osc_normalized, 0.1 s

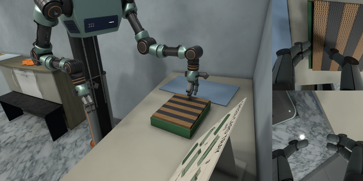R 262 -265 106, 30 -6 -95, 91 -27 30, 40, tips 0 -29 130, 12 28 131, -12 28 131. L 561 215 81, 0 -2 -100, 10 -99 2, 33, tips 0 25 145, 12 -25 146, -12 -25 146. Base. Camera 953 -610 547, -64 63 -43, 73 68 -9

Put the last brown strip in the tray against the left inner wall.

[0.000, 0.000, 0.000, 0.000, 0.000, 0.000, 0.38, 0.000, 0.000, 0.000, 0.000, 0.000, 0.000, 0.000, 0.000, 0.000, -0.004, 0.004, 0.012, 0.000, 0.000, 0.000, 0.34, 0.000, 0.003, 0.007, 0.000, 0.000, 0.000, 0.000, 0.000, 0.000, 0.000, 0.000, 0.000]
